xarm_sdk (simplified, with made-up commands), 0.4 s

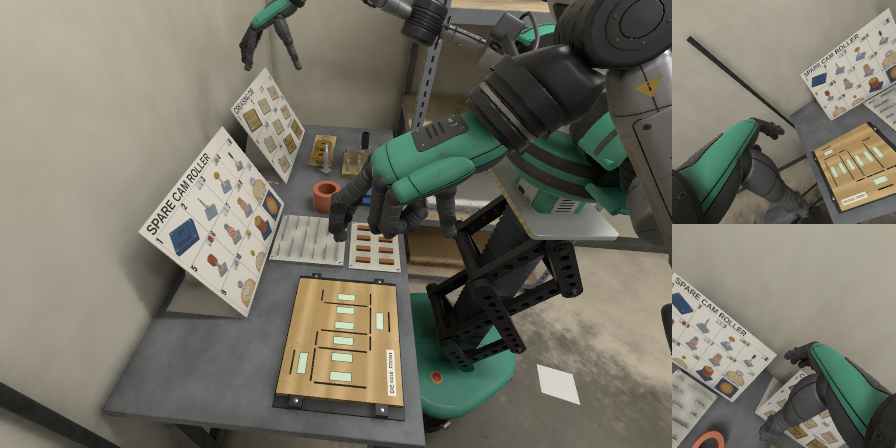R 655 -159 432, -3 1 -100, 100 0 -3, 96, tips 15 -12 123, 21 106 124, 4 106 125, -13 107 122, -28 104 102. L 438 378 426, 0 0 -100, -100 0 0, 96, tips 15 12 123, 23 -106 124, 6 -106 125, -10 -40 69, -21 -38 67. Base. Camera 506 624 657, -1 -73 -68, -100 -1 3
right.set_servo_cartesian([655.4, -159.3, 432.3, -178.2, -0.6, 90.2])
right.set_gripper_position(850)
right.move_thumb(15.0, -12.0, 123.1)
right.move_index(21.1, 105.6, 124.2)
right.move_middle(3.9, 106.3, 125.3)
right.move_ring(-12.5, 106.7, 121.6)
right.move_little(-28.2, 104.4, 102.2)
left.set_servo_cartesian([437.5, 378.2, 426.2, 180.0, -0.1, -90.0])
left.set_gripper_position(850)
left.move_thumb(15.2, 12.2, 123.0)
left.move_index(23.2, -105.5, 124.3)
left.move_middle(6.2, -106.2, 125.3)
left.move_ring(-10.3, -40.3, 69.0)
left.move_little(-21.2, -38.1, 66.8)
base.move(0.0, 0.0, 0.0)

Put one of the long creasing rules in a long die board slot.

right.set_servo_cartesian([655.5, -159.5, 432.2, -178.2, -0.6, 90.2])
left.set_servo_cartesian([438.3, 371.9, 420.3, 180.0, -0.1, -90.0])
left.set_gripper_position(745)
left.move_thumb(15.2, 2.6, 124.1)
left.move_index(23.7, -92.0, 125.0)
left.move_middle(6.2, -95.8, 125.3)
left.move_ring(-10.2, -40.1, 65.9)
left.move_little(-21.4, -39.3, 59.9)
base.move(0.1, -0.2, 0.0)
